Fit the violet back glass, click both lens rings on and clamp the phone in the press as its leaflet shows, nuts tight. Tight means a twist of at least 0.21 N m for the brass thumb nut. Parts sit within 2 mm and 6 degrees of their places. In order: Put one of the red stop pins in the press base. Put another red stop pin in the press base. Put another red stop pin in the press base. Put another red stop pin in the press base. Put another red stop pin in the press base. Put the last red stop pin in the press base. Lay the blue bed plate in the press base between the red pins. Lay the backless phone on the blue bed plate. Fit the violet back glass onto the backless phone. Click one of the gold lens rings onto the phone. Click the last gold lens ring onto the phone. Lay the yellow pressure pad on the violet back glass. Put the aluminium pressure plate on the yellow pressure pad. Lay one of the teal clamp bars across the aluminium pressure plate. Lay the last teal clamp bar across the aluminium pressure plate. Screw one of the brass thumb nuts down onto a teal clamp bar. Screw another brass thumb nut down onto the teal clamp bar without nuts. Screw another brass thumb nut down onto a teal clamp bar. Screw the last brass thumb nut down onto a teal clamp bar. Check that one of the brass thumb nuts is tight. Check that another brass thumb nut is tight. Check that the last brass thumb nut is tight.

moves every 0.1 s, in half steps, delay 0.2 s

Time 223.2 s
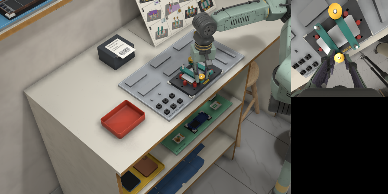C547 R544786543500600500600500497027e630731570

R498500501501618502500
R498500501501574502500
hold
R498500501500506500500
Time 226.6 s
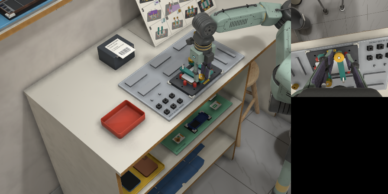C547 R543786543500600500436500423036e627741573

R500500500500566500500e515444480
R500500500500614500500e512442477
R500500500500624500500e508470488
R500500500500624500500e504484494
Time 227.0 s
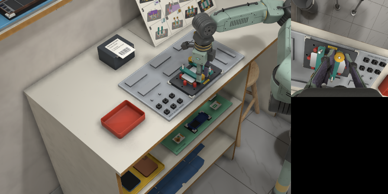C547 R543786543500600500435500424028e629732570

R499500498500624500500e500498500
R499500498500624500500e497508503
R499500498500626500500e500500500
R499500498500624500500e498502501
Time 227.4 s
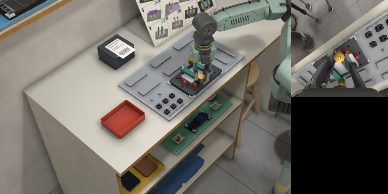C547 R543786544500600500400500503027e630731570

R497500499500624500500e500498500
R497500499500624500500e498500501
R497500499501624502500e497508503
R497500499501626502500e498502501
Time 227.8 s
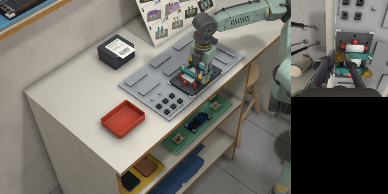C547 R544786543500600500440500580027e630730569

R497500499501624502500e497500499
R496500502501624502500e497500499
R496500502503624501500e499496498
R496500502503624501500e498500501
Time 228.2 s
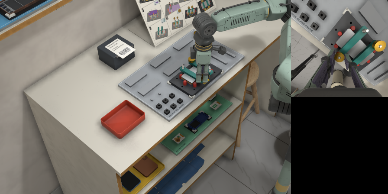C547 R544786543500600500514500599027e630731570

R496500502503626501500e496502502
R496500502503626501500e499502503
R499500503503624501500e498502501
R499500503502624499500e501492497
